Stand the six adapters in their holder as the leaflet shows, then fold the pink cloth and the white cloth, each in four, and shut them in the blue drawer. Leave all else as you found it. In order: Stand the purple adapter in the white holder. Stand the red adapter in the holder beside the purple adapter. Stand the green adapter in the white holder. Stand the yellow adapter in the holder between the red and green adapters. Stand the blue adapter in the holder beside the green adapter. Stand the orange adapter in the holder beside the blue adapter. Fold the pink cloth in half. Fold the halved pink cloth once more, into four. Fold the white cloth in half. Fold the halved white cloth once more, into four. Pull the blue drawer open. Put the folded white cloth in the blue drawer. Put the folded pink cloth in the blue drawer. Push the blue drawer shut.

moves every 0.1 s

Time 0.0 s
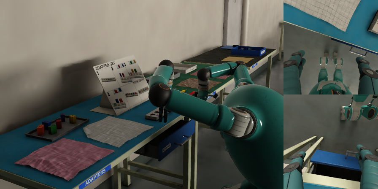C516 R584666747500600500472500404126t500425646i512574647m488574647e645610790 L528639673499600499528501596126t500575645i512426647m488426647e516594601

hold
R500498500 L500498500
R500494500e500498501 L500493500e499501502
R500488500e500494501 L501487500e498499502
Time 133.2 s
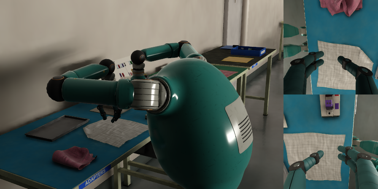C516 R495633695500600500585500447036t500473646i512526646m488526646e556571738 L462633642500600500415500553035t500526645i512475647m488475647e422581579

R522538487 L519536491499502499500
R522540486499502500500 L519537490
R518537488 L516535491500501499500e502519501
R512530492 L512530494
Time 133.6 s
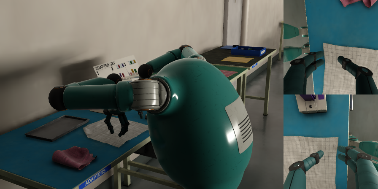C516 R504649690501600499583499445036t500473646i512526646m488526646e558577738 L470648638501600499417501555035t500526645i512475647m488475647e423590580

R506524496500501499500 L507524496500501500500
R502518498 L504519498
R500513500500500500500 L501513500
R500509500 L500509500
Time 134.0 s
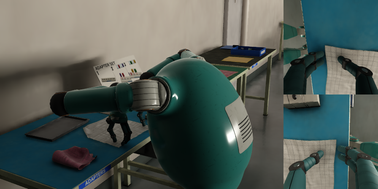C516 R505658688502600499583498444036t500473646i512526646m488526646e557582739 L472657637501600499417502556035t500526645i512475647m488475647e423595580

R500507500 L500507500
R500506500 L500506500
R500506500 L500506500
hold
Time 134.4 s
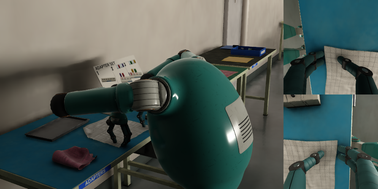C516 R505659689500600500583500444034t500475645i512526646m488526646e557583738 L472658637500600500417500556034t500526645i512474646m488475647e424596580

hold
R500505500t500501501i500497500m500497500 L499505500t500498501i500503500m500503500
R499504501t500503500 L498504501t500497499i500503499m500504499
R498504502t500511497i500491498m500491498 L497504502t500489497i500509498m500509498
R497504502t500513496i500489497m500490497 L497504502t500487496i500511497m500511497
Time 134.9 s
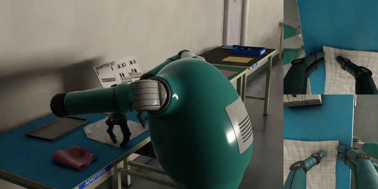C516 R504659689501600500583499444026t500479644i512523646m488522646e557583739 L471659638501600500417501556026t500521643i512478645m488479646e424596580

R497504501t500518493i500485495m500485495 L497504501t500483494i500514496m500514496
R497503502t500517493i500485495m500485495 L497503501t500483493i500515495m500515495
R497501502t500513495i500488497m500488497 L496502502t500487495i500512496m500512496
R497500502t500508498i500491498m500491498 L497500502t500491498i500509498m500509498
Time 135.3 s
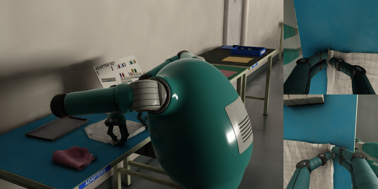C516 R503661690502600499583498444000t500496638i512508642m488508642e556584738 L470660639501600499417502556000t500505638i512491642m488492642e424596580

R497500502t500508498i500491498m500492498 L497500502t500492498i500509498
R497501502t500509497i500491497m500491497 L497501502t500491496i500510497m500510497
R497501503t500510496i500490497m500490497 L496502502t500490495i500511496m500511496
R497502503i500489496m500489496 L496502502t500489495i500512496m500511496
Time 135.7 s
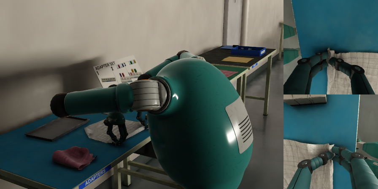C516 R502660690502600499583498445000t500497640i512508643m488508643e556584738 L469659639501600499417502556000t500504640i512492643m488493643e424596580

R498502502t500511495 Lm500511496
Ri500488495m500488495
R499501501 L498502500t500488494i500513495m500512495
R499499501t500511494m500487495 L498500500
R500494501t500512494 L498494500m500513495
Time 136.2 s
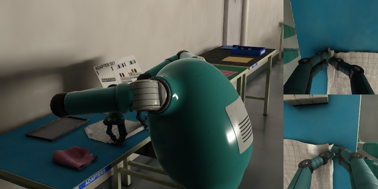C516 R502660691502600499583498445000t500497640i512507644m488507644e556584738 L468659640501600499417502556000t500504641i512492644m488493644e423596580

R500487501i500487495 L499487500t500487493
R499481500m500487494 L500481502i500513494m500513494
R497479500t500513493 L500478503t500486493m500513494
R496481499i500487494m500486494 L499481504
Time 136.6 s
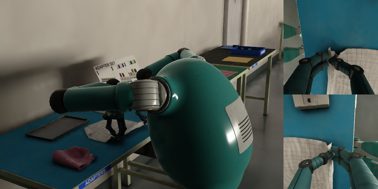C516 R501653691501600499583498444000t500497641i512506644m488506644e556580738 L468652640501600499417501556000t500504641i512492644m488494644e423592581

R496486499t500514493 L499486505i500514494
R497493499i500486494 L500493503m500513494
R499498500t500514492 L500497501
Rt500514492m500486493 Lt500486492m500514493
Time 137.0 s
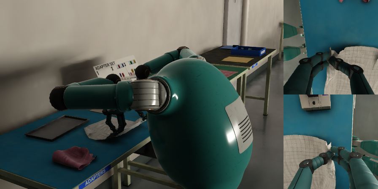C516 R500649690502600499583498444000t500497641i512506645m488506645e555578738 L468648642501600499417502556000t500504641i512492645m488494645e423589582

R500500500t500515492i500485493
hold
R500498500 L500498500
R501491500m500485493 L501491500
R503481499500499500500 L503480499500499500500
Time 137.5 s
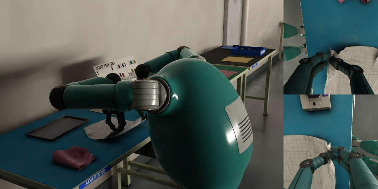C516 R500647690501600499583498444000t500498642i512506645m488506645e556577738 L468646642501600499417502556000t500504641i512492645m488494645e423588582

R505469498501499500500t500515491 L505468498
R507459498501499500500e508475498 L507457497500499500500
R508451498501498500500e511472498 L508450497500498500500
R509447497e511473496 L509446496e503464504
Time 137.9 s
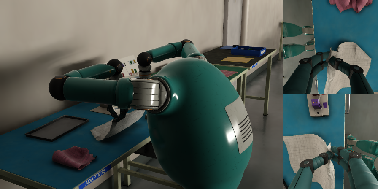C516 R502630690500600500584500446000t500498642i512506645m488506645e559568737 L471628641501600500416501554000t500504641i512492645m488494645e423578583

R511447496500499500500 L512446495500499500500
R513447495 L515445494500499501500
R518450493500499500500 L520449492
R521452492 L523451491e512457504
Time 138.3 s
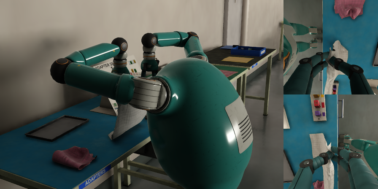C516 R508606687499600500585500447000t500498642i512506645m488506645e565558735 L477605638500600500415500553000t500504641i512492645m488494645e426562585

R522457492 L523457490e512457499
R519465492 L521464491e511467500
R514475494501500499500 L515475494500500499500
R508485497 L509485497
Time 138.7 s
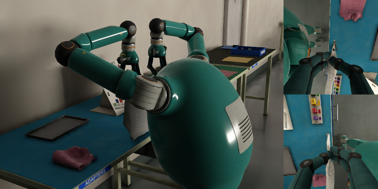C516 R517591683499600500585501448000t500498642i512506645m488506645e569552733 L486590634500600500415500553000t500504641i512492645m488494645e431548586

R503493499 L504493498
hold
hold
R498502501 L498502502
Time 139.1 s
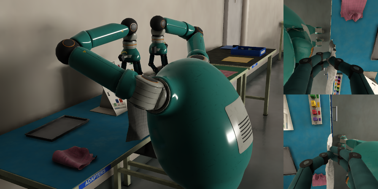C516 R518589683500600500585500448000t500498642i512506645m488506645e568552733 L487588633500600500415500553000t500504641i512492645m488494645e431547586

R493506504 L492506505
R486512508 L486512509
R477519513499500500500e493507503 L478520513
R472524516 L472525517
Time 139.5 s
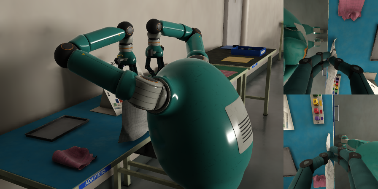C516 R512594686500600500585500448000t500498642i512506645m488506645e566554734 L481593637500600500415501553000t500504641i512492645m488494645e429551586

R469526518 L469527518
R468528519 L468528519
R468528519 L468529519
R469528518 L468529519
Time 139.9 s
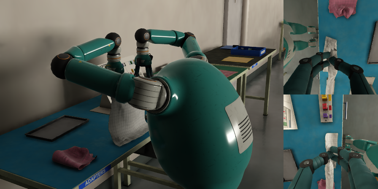C516 R498606695501600500585499448000t500498642i512506645m488506645e559560736 L468605645501600499415501553000t500504641i512492645m488494645e426561585

R469528518500500501500 L469529519501500501500
R468528518e483512501 L469529519
R468528518 L469529519
R469527518 L469529518
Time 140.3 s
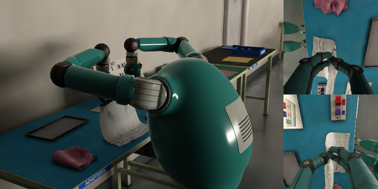C516 R484618703500600500585500448000t500498642i512506645m488506645e551566736 L454617654501600500415500553000t500504641i512492645m488494645e425569585

R469529518 L469530518
R468528518 L469528519500500501500
R470527517 L471527518
R474524516500500501500 L473524515
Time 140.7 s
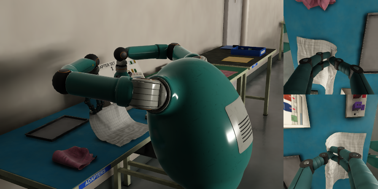C516 R471631711501600500585499448000t500498642i512506645m488506645e541574736 L441630662501600499415501553000t500504641i512492645m488494645e426576589

R480518512 L480519511
R487511507 L488512508
R494505503 L495505504
hold
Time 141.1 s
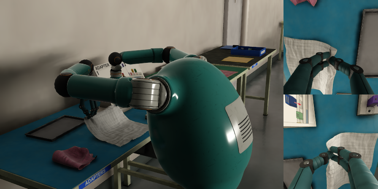C516 R465636715500600500585500448000t500498642i512506645m488506645e537578735 L435635666500600500415501553000t500504641i512492645m488494645e426579591

hold
hold
R507500495 L506501495
R514501490 L514502489
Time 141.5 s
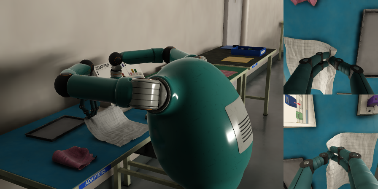C516 R466637714500600500585500448000t500498642i512506645m488506645e538577735 L436636665500600500415500553000t500504641i512492645m488494645e426579591

R522503484e514496504 L522503484
R528504480e518495505 L527504481
R532506478e520497505 L530506478
R533507478e520498504 L532507478
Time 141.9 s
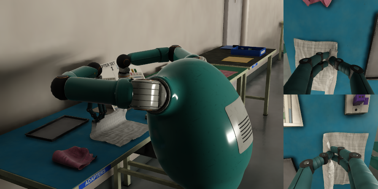C516 R477638706500600501585500448000t500498642i512506645m488506645e545576737 L447638657500600500415500553000t500504641i512492645m488494645e424581585

R533508478 L532508479
R533511479 L532511479
R533514480 L532514480
R532515481 L531515481
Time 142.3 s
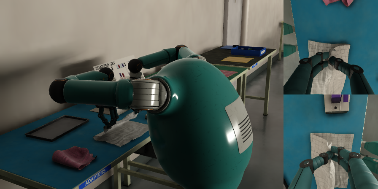C516 R492643697500600500585501448000t500498642i512506645m488506645e553576738 L461642647500600500415499553000t500504641i512492645m488494645e423583583

R530517482 L529517483
R527519483 L526518485
R521519487 L521518488
R514518492 L515518491e502509502
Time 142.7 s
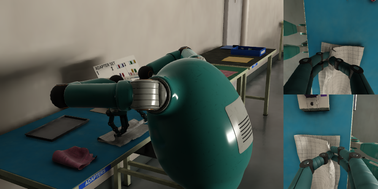C516 R503651690500600500585500448000t500498642i512506645m488506645e558579738 L472650641500600500415500553000t500504641i512492645m488494645e424588584

R507517496 L508517495e501508501
R502515498 L503515498m500513494e501508500
R501509499t500506496i500493496m500493496 L501510499t500494497i500507497m500506497
R501502499t500489502i500508500m500508500 L501503499t500510502i500493500m500492500
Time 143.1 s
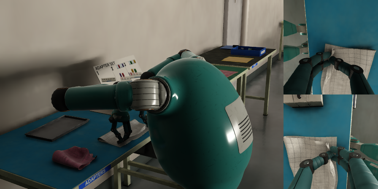C516 R505657688500600500585500448000t500497642i512506645m488506645e558582739 L474656639500600500415500553000t500504641i512492645m488494645e424591584

R503501499t500477503i500518501m500518501 L503500498t500521504i500483502m500482502
R503500498t500475504i500520502m500520502 L503500498t500523504i500481502m500480502
R503500498t500484502i500514501 L503500499t500515502i500487501m500487501
R502500499t500494501i500506501m500506501 L503500498t500506501
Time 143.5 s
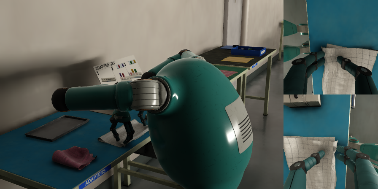C516 R506657688500600500585500448033t500474645i512524646m488524647e558583739 L475656639500600500415500553033t500526645i512476646m488476646e424592584

R503500499t500499500 L503500498t500501500i500499500m500499500
R503498498 L502498499
R502492499 L501491499
R501484501 L501482500t500505500i500495500m500495500
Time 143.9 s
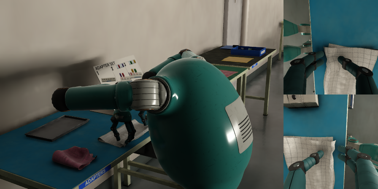C516 R507656687500600500585500448036t500473645i512526647m488526647e559582739 L476655638500600500415500553035t500527645i512475646m488475646e424591584

R501477503 L501475503500503500500t500506500i500494500m500494500
R502474507 L502470508500509500500
R505472517 L506469521500520500500
R508472527 L510472534500531500500
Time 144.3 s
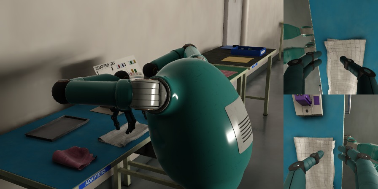C516 R508644691500600500585500448036t500473645i512526647m488526647e565574738 L477642642500600500424500565046t500532645i512469646m488469646e425584589

R511476536499500499500 L514482544500536500500
R512481542 L515491549500538500500
R514486546 L515495551501539500500
R515488547 L515495551501539500500
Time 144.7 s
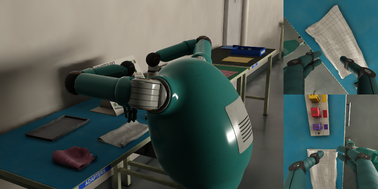C516 R514636708501600499585499448036t500473645i512526647m488526647e582563734 L483637663500600499470501596047t500533645i512469646m488469646e435580606

R515489548 L515496552501540500500
R514491547 L515497550501539500500
R513492543 L514497548501537500500
R512493537501500501500 L512497543502533500500
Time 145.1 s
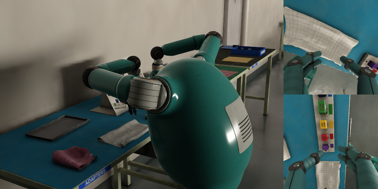C516 R521631728501600499585499448036t500473645i512526647m488526647e593557728 L490635684501600499527501596047t500533645i512469646m488469646e450579621

R509494529 L509498533502525501500
R506496519 L505499522501517501500
R503498509 L502499511501509500500
R501499503
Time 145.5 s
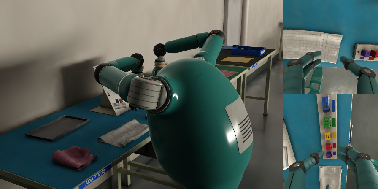C516 R524629738500600500585500448036t500473645i512526647m488526647e596556726 L493634695500600499553501585047t500533645i512469646m488469646e460578628

L499500500
hold
hold
L502510501499500501500t500502500i500497500m500497500
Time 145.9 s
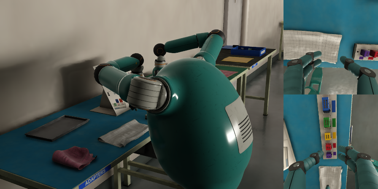C516 R524629738500600500585500448036t500473645i512526647m488526647e596556726 L493634695500600500553500585047t500533645i512469646m488469646e460578628

L504521502499501501500
L507534503498503501500t500502500i500498500
L507541503498503502500
L506538502498502502500
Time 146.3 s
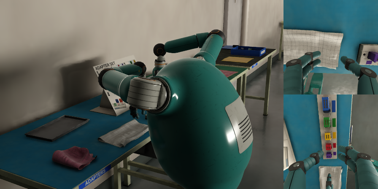C516 R524629738500600500585500448036t500473645i512526647m488526647e596556726 L495648696498600497555503583051t500535645i512466646m488466646e464585630

L503530501
L501521500500501500500
L500513500
L500508500
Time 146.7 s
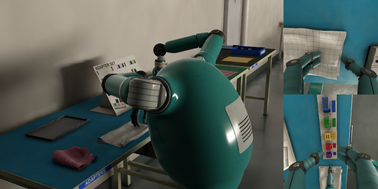C516 R524629738500600500585500448036t500473645i512526647m488526647e596556726 L496657696498600496556505582051t500535645i512466646m488466646e467590631

L500507500
hold
hold
L500504499t500502501
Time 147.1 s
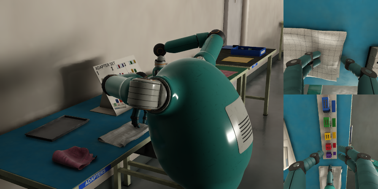C516 R524629738500600500585500448036t500473645i512526647m488526647e596556726 L496658696498600497556503583050t500534645i512466646m488466646e467590631

hold
Lt500499501i500503500m500503500
L499504498t500496500i500504500m500504500
L498504497t500490499i500508499m500508499
L497504496t500481495i500514497m500514497
